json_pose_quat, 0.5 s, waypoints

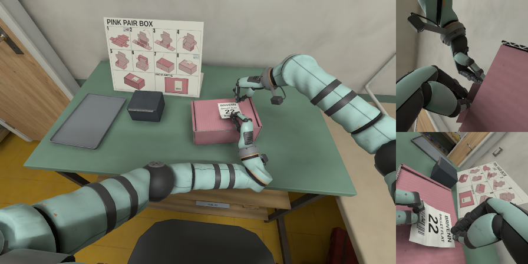R 567 -91 985, 7 16 -99, 45 88 17, 0, tips 11 36 103, 19 42 105, 3 42 105. L 501 -77 965, 84 47 -26, -33 8 -94, 0, tips 13 -35 104, 17 -42 105, 3 -41 105. Base. Head 6 50. Camera 111 5 1408, 58 7 -81, 10 -100 -1
{"right": {"position": [0.567, -0.091, 0.985], "rotation": [0.018, 0.232, 0.969, 0.085], "gripper": 0.000, "thumb": [0.011, 0.036, 0.103], "index": [0.019, 0.042, 0.105], "middle": [0.003, 0.042, 0.105]}, "left": {"position": [0.501, -0.077, 0.965], "rotation": [0.558, -0.633, 0.477, -0.246], "gripper": 0.000, "thumb": [0.013, -0.035, 0.104], "index": [0.017, -0.042, 0.105], "middle": [0.003, -0.041, 0.105]}, "base": [0.000, 0.000, 0.000], "head": [0.099, 0.866]}

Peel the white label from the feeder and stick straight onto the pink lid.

{"right": {"position": [0.558, -0.063, 0.951], "thumb": [0.011, 0.039, 0.102], "index": [0.019, 0.041, 0.105], "middle": [0.003, 0.041, 0.104]}, "left": {"position": [0.501, -0.076, 0.965], "thumb": [0.014, -0.061, 0.090], "index": [0.016, -0.025, 0.096], "middle": [0.004, -0.030, 0.098]}}
